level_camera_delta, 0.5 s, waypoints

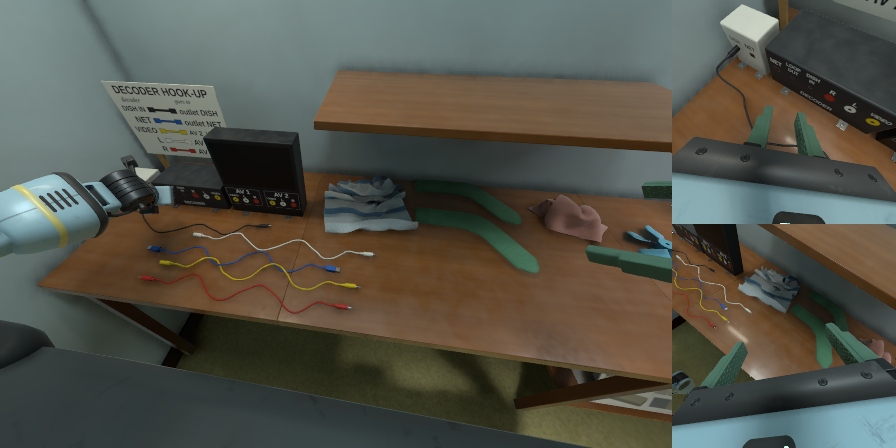R 352 198 189, -29 60 74, 75 -34 57, 110. L -526 456 524, -37 68 63, 93 21 31, 32. Base. Head 9 47. Camera 564, 0 73 68, 100 0 0

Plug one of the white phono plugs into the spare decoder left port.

R500500500 L566513472511435491500
